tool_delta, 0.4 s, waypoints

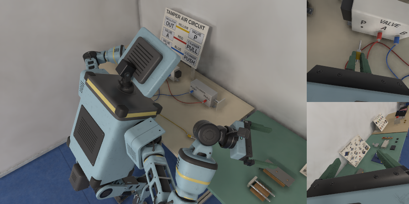R 337 609 401, 96 26 -11, -17 20 -97, 110. L -74 1000 1362, 39 87 29, 60 0 -80, 13. Base. Camera 1065, -3 70 71, 100 4 0

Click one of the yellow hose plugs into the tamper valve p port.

R500500500 L522497525500500500487 B500500500
